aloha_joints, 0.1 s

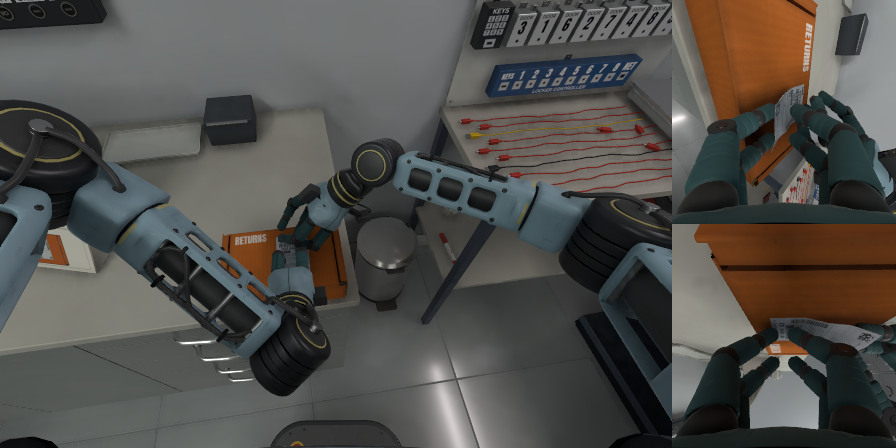R joints 64 23 -82 84 97 -54 -139, 460 80 982, -9 67 -74, -99 -14 0, 9, tips 18 -13 131, 19 12 130, -19 13 131, -19 -13 131. L joints 90 14 -129 131 26 -100 -42, 388 73 982, 78 11 -61, 61 8 79, 12, tips 18 14 131, 19 -14 131, -19 -16 131, -19 14 131. Torso joints 802. Base. Head 0 55. Camera 122 -1 1492, 58 0 -82, 0 -100 0
[1.575, 0.236, -2.252, 2.279, 0.451, -1.743, -0.725, 0.10, 0.018, 0.014, 0.131, 0.019, -0.014, 0.131, -0.019, -0.016, 0.131, -0.019, 0.014, 0.131, 1.125, 0.397, -1.430, 1.466, 1.694, -0.936, -2.417, 0.08, 0.018, -0.013, 0.131, 0.019, 0.012, 0.130, -0.019, 0.013, 0.131, -0.019, -0.013, 0.131, 0.802, 0.000, 0.000, 0.000, -0.004, 0.955]

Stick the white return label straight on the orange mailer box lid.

[1.576, 0.237, -2.250, 2.283, 0.453, -1.744, -0.726, 0.11, 0.018, 0.014, 0.131, 0.019, -0.015, 0.131, -0.019, -0.017, 0.131, -0.019, 0.014, 0.131, 1.108, 0.387, -1.435, 1.442, 1.692, -0.927, -2.439, 0.12, 0.020, -0.013, 0.131, 0.019, 0.017, 0.134, -0.019, 0.013, 0.131, -0.019, -0.013, 0.131, 0.801, 0.000, 0.000, 0.000, -0.004, 0.955]
